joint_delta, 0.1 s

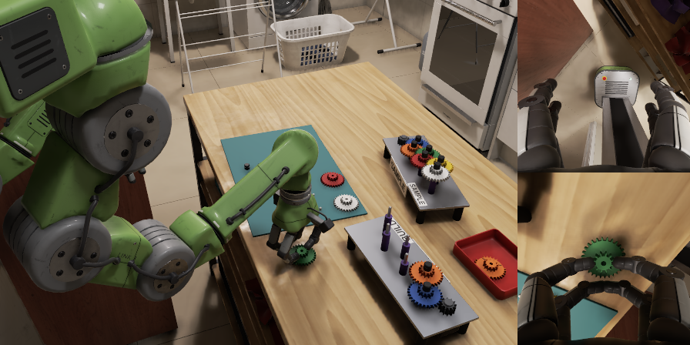R joints 22 -38 68 76 130 134 -53, 375 -317 11, 0 0 -100, -95 32 0, 21, tips 18 -18 130, 18 19 130, -18 6 129, -18 -5 129. L joints -12 -48 84 83 105 165 -153, 363 138 106, 0 0 -100, 0 -100 0, 126, tips 18 74 147, 18 -74 147, -18 -74 147, -18 74 147. Torso joints 747. Base. Camera -285 -589 762, 70 37 -61, 44 -90 -4

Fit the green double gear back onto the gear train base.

R506481565486456561450485t500508496i500486493m500490494r500510494 B500500500
